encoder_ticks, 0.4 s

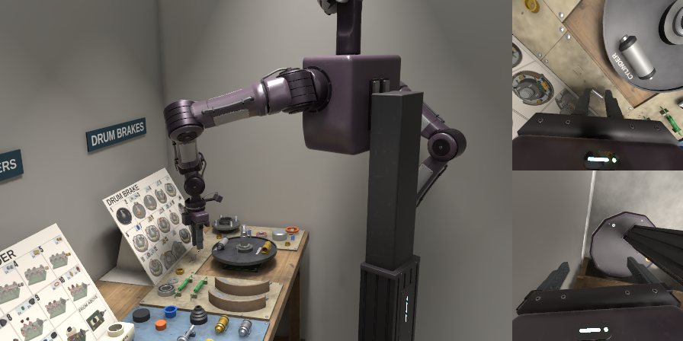R joints -56 1 1 91 0 -35 135, 26 -233 727, 0 -1 -100, -71 71 -1, 110. L joints 72 50 -110 89 -55 -10 21, 441 283 911, 0 -1 -100, -96 28 0, 27. Torso joints 924. Base. Camera -675 1167 1502, 67 -70 -24, -73 -68 -2
1410,2055,2054,3089,2044,1646,3589,110,2872,2621,792,3058,1418,1930,2283,27,924,0,0,2048

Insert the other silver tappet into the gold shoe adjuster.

1410,2055,2054,3089,2044,1645,3589,110,2833,2654,856,3055,1391,1921,2534,30,924,0,0,2048
